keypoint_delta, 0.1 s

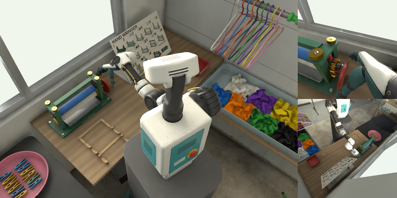R -262 1154 1060, -33 87 -38, -76 0 65, 96, tips 16 -19 119, 21 113 120, 4 113 121, -12 114 117, -28 108 100. Base. Camera 1255, 0 78 62, 100 0 0

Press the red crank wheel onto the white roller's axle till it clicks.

R506451507501500500501500500t500501500i500499500m500501499r500500500l499504497 B500500500
